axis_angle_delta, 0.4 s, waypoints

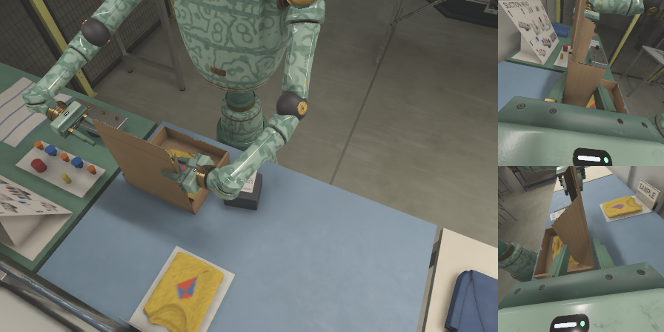R 514 -247 246, 0 92 -40, 100 0 -1, 44. L 512 32 243, -2 -97 -25, -100 2 0, 46. Base. Camera 900 502 1060, -49 -26 -83, -43 90 -3

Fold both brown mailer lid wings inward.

right position: 0.0 0.3 -0.1; rotation: 0.89 0.45 -0.01 0.5
left position: 0.0 0.1 -0.1; rotation: 0.84 0.51 -0.17 0.1; gripper: 3.6
base: 0.0 0.0 0.0
